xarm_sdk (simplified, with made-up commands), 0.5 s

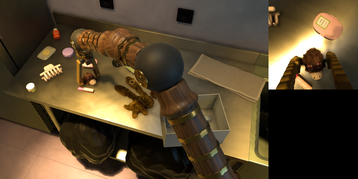R 1051 287 31, 17 4 -99, 23 -97 0, 79. Camera 153 347 1088, 55 -20 -81, -37 -93 -3
arm.set_servo_cartesian([1051.3, 286.8, 30.8, 179.9, -9.9, 13.4])
arm.set_gripper_position(478)

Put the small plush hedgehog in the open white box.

arm.set_servo_cartesian([1051.4, 286.9, 31.3, 179.9, -9.9, 13.4])
arm.set_gripper_position(197)
